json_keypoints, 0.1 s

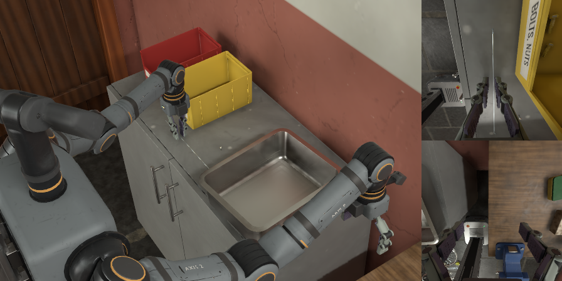R 641 -216 204, 0 0 -100, 0 -100 0, 106. L 554 509 28, -1 0 -100, 100 0 -1, 12. Camera -61 -872 1382, 34 65 -68, 85 -52 -8
{"right": {"points": [641.4, -215.3, 323.6, 641.3, -152.6, 203.5, 641.2, -278.5, 203.8]}, "left": {"points": [554.8, 509.1, 148.1, 570.3, 508.6, 28.0, 537.9, 508.6, 28.2]}}

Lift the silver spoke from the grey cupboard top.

{"right": {"points": [641.3, -215.6, 323.8, 641.2, -152.7, 203.7, 641.1, -278.7, 203.8]}, "left": {"points": [554.4, 508.8, 137.5, 570.7, 509.0, 17.5, 538.3, 509.0, 17.5]}}
